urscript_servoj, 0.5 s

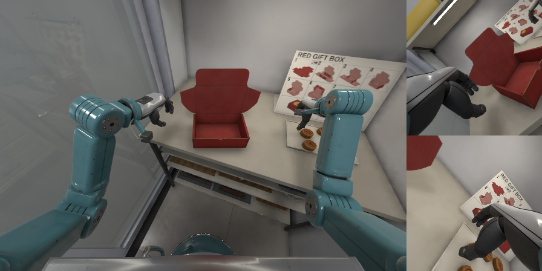R joints 37 16 10 107 4 -92 4, 574 -398 912, 11 -10 -99, 95 -28 13, 65, tips 15 7 124, 21 87 125, 4 87 125. L joints 36 17 -17 132 22 -89 13, 520 129 979, 35 -14 -93, -86 35 -38, 36, tips 15 -22 124, 21 -72 125, 4 -73 125. Torso joints 255. Base. Head 0 50. Camera 166 0 1305, 64 0 -77, 0 -100 0
servoj([0.6486, 0.2853, 0.1799, 1.8628, 0.0684, -1.6071, 0.0681]) # right
rq_move(83) # right
set_thumb([0.015, 0.007, 0.124]) # right
set_index([0.021, 0.087, 0.125]) # right
set_middle([0.004, 0.087, 0.125]) # right
servoj([0.6205, 0.2932, -0.3008, 2.2968, 0.3847, -1.5494, 0.2252]) # left
rq_move(160) # left
set_thumb([0.015, -0.022, 0.124]) # left
set_index([0.021, -0.072, 0.125]) # left
set_middle([0.004, -0.073, 0.125]) # left
set_torso([0.255])
set_base([0.000, 0.000, 0.0000])
set_head([-0.0013, 0.8805])

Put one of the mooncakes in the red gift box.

servoj([0.7521, 0.2823, 0.2949, 1.4997, -0.1755, -1.5240, 0.3843]) # right
rq_move(82) # right
servoj([0.6199, 0.2937, -0.2999, 2.2976, 0.3857, -1.5496, 0.2252]) # left
set_thumb([0.015, -0.021, 0.124]) # left
set_index([0.021, -0.073, 0.125]) # left
